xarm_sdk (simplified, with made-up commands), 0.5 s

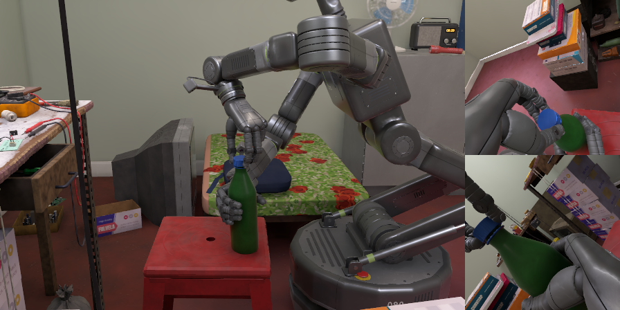R 443 384 571, -46 89 0, 89 46 1, 48, tips 18 8 127, 20 73 125, 4 69 126, -12 69 123, -28 83 110. L 451 365 677, 0 0 -100, 56 -83 0, 19, tips 31 -29 123, 23 -68 126, 5 -59 123, -10 -43 56, -22 -42 51. Camera 510 1374 996, -3 -96 -29, -100 4 0
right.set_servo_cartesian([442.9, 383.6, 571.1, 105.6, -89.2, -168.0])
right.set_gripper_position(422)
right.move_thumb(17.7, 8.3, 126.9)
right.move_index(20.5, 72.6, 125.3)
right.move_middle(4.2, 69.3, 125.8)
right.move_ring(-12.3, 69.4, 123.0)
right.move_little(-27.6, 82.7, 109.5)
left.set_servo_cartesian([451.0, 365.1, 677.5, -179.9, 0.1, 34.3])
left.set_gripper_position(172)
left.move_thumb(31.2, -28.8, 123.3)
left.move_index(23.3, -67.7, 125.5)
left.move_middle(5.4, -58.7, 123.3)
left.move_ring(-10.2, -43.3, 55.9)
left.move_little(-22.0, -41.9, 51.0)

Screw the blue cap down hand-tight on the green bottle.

right.set_servo_cartesian([441.0, 382.9, 570.6, 86.3, -88.7, -147.8])
right.set_gripper_position(286)
right.move_thumb(13.7, 24.7, 126.4)
right.move_index(20.5, 60.8, 123.2)
right.move_middle(4.7, 63.8, 124.3)
right.move_ring(-12.1, 65.1, 121.9)
right.move_little(-27.5, 83.2, 109.5)
left.set_servo_cartesian([451.4, 365.0, 677.8, -179.9, 0.1, 28.8])
left.set_gripper_position(35)
left.move_thumb(17.0, -59.5, 110.1)
left.move_index(21.4, -48.2, 118.5)
left.move_middle(5.5, -50.9, 119.7)
left.move_ring(-10.2, -42.9, 55.8)
left.move_little(-21.3, -41.1, 51.0)
